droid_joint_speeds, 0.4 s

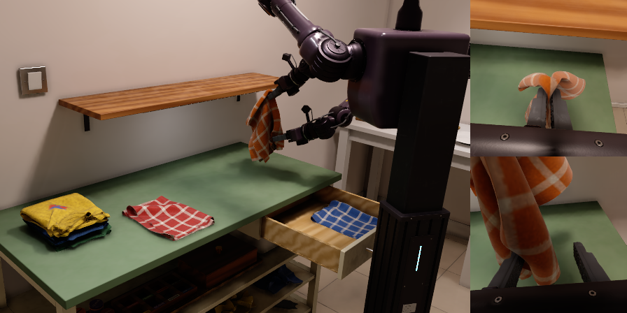R joints 83 -4 -134 87 10 -55 116, 526 181 944, 78 49 -38, 53 -85 0, 64. L joints 127 22 -133 120 -79 -24 35, 532 229 1110, 63 43 -64, 54 -84 -3, 6. Torso joints 815. Base. Camera -1186 856 1492, 91 -26 -33, -26 -97 4

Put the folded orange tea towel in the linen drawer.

[0.14, -0.08, -0.05, 0.16, 0.24, -0.24, -0.09, 0.47, 0.00, 0.00, 0.00, 0.00, 0.00, 0.00, 0.00, 0.93, 0.002, 0.000, 0.000, 0.000]
